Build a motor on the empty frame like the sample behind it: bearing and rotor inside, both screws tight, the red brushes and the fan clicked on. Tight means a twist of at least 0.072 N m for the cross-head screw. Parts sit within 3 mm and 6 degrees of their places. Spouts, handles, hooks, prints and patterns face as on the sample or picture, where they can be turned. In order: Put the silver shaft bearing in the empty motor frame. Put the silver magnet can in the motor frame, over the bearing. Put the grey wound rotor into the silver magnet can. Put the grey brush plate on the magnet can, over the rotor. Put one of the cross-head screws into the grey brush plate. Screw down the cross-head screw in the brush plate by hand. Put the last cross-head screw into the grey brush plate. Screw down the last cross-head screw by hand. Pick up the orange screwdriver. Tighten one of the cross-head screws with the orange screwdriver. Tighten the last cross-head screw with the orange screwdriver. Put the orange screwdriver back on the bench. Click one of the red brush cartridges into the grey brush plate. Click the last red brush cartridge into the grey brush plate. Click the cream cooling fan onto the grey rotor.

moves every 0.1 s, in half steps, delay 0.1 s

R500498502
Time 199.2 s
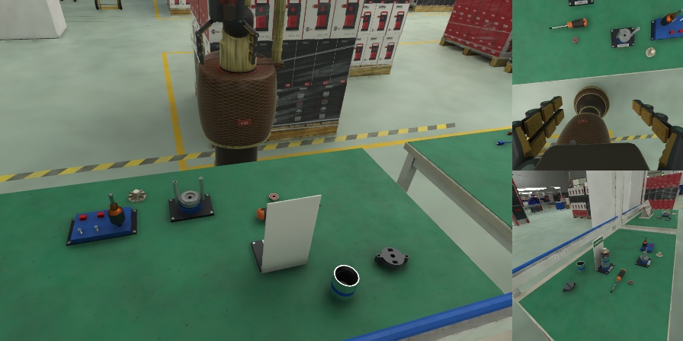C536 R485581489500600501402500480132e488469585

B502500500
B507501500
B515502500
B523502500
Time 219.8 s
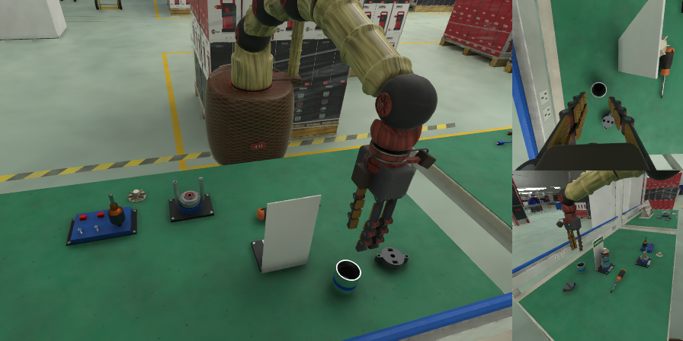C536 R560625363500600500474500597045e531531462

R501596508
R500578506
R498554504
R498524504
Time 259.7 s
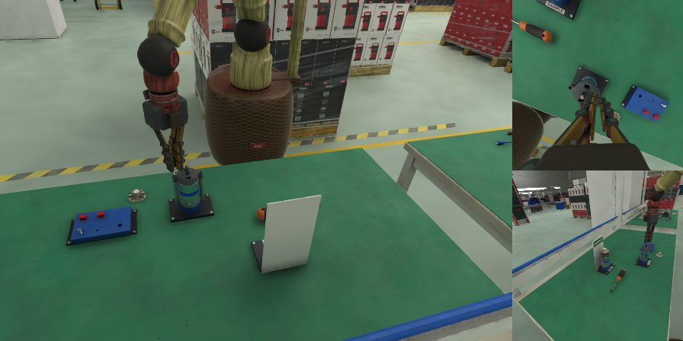C536 R453627424500600501426501432007e481491502

R502514504
R502516502
R502518502
R502514502
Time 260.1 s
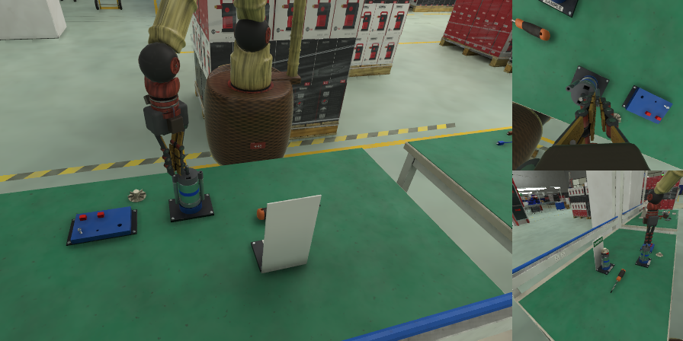C536 R453631425500600501426501432007e480493500

R502512504
R502508502
hold
hold
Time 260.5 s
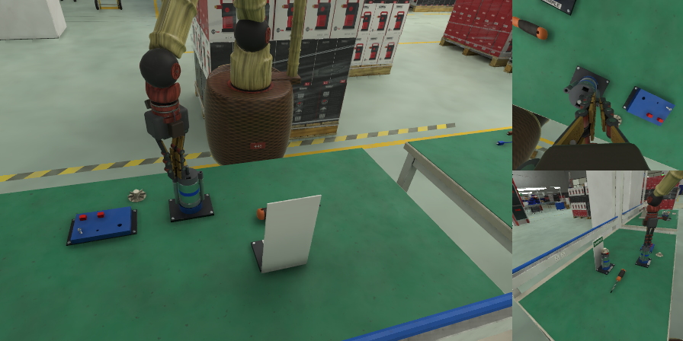C536 R453633425500600501426500432007e480494499

R500500500500548500500
R496498500500598500500
R494498500500626500500
R494498500498628500500
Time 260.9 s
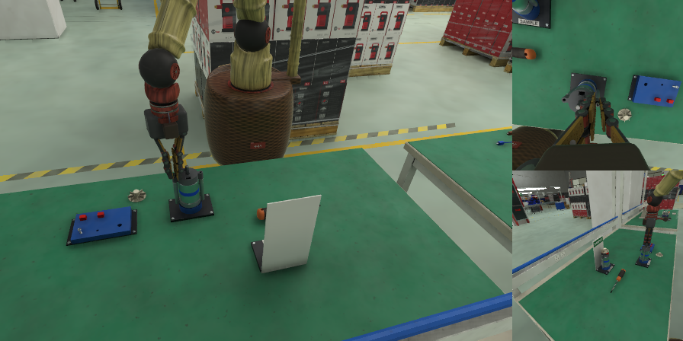C536 R452633424500600501402500478007e480494499

R494496502498628502500
R494496504500630500500
R494496506500630500500
R496496506500628500500
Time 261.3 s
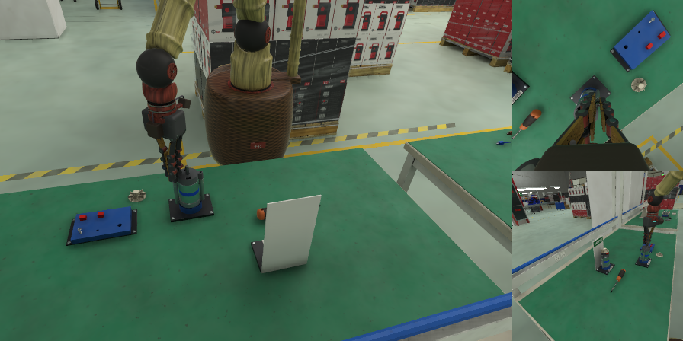C536 R451633424501600501422500562007e479494499

R495496508500626502500
R497496508500628502500
R499496508500628502500
R501496508500628502500
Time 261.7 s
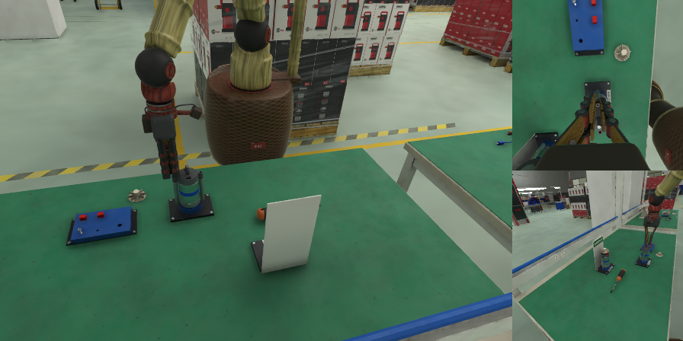C536 R450633426500600501498499600007e479494500

R501496508500628502500
R503496508500628500500
R506496506498628500500
R506496506500628500510
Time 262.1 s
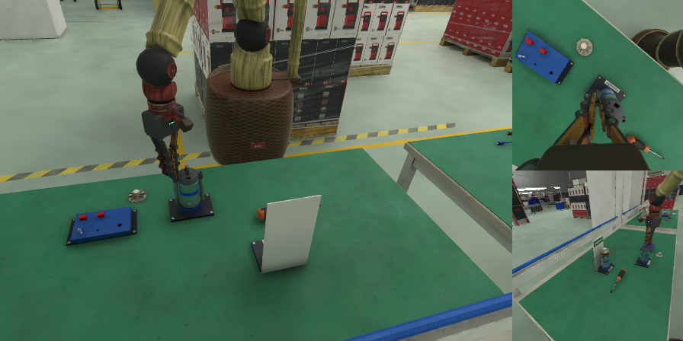C536 R451633427500600500576499565007e479493500

R506496504500628502506
R506496502500620500500
R504496502500578500500
R502498502500534500500
